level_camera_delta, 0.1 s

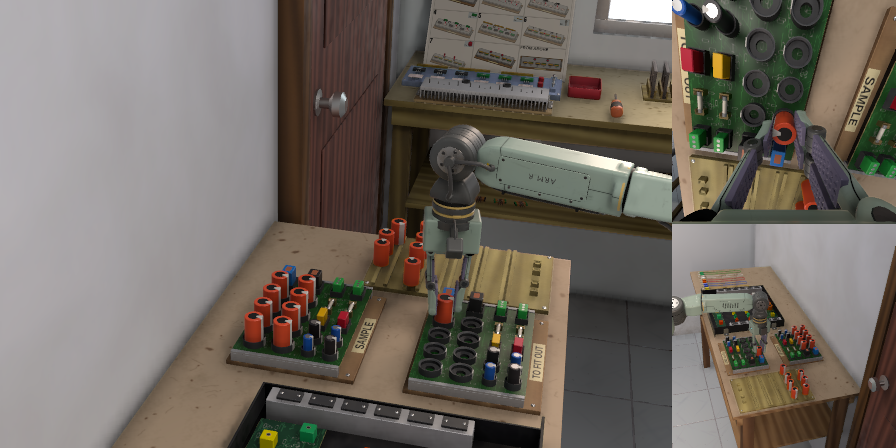R 191 748 1296, 0 100 0, -100 0 6, 26. Base. Camera 809, 1 43 90, 100 -3 0

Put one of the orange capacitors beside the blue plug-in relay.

R500504500500500500474 B500500500
